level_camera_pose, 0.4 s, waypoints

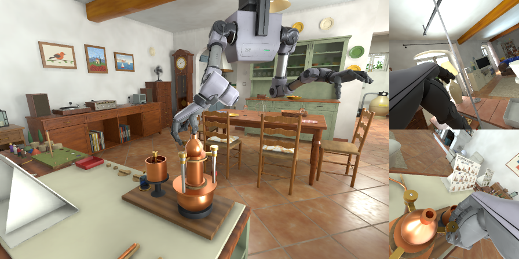R -36 205 646, 0 100 0, -100 0 -4, 19, tips 14 28 124, 22 63 125, 5 63 125, -11 41 64, -27 38 57. L 700 41 869, -9 71 -70, -31 65 69, 96, tips 15 12 123, 26 -105 124, 5 -106 125, -16 -106 122, -40 -102 103. Base. Camera 467, 0 25 97, 100 1 0
R491551411500600500400500496019t500500500i500500500m500500500r500500500l500500500 L675510467491571430469565569096t500500500i500500500m500500500r500500500l500500500 B500500500

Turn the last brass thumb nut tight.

R491551411500600500422500563021t501498500i500501500m500500501r500500501l500500501 L675510467491571430469565570096
